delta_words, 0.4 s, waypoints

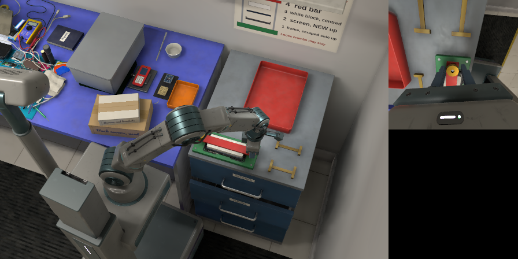R 158 1627 865, 1 100 1, -18 1 -98, 38. Base. Camera 1689, -3 86 51, 100 4 0

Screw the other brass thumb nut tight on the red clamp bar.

R away 1 ccw 1 close 35 B500500500
